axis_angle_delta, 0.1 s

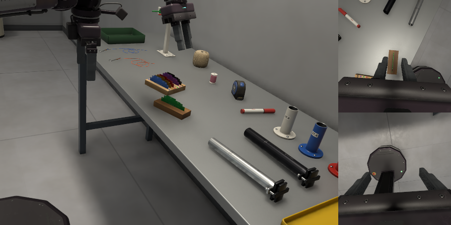R 281 -125 185, 0 0 -100, 0 -100 0, 110. L 587 -93 233, 19 -38 -91, -90 -44 0, 30. Camera 113 -903 488, 43 77 -46, 90 -42 13

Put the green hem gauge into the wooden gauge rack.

right position: 0.0 0.0 -2.6; rotation: -0.37 -0.91 -0.19 0.1
left position: 0.0 -0.1 -2.6; rotation: -0.33 -0.81 0.48 0.1
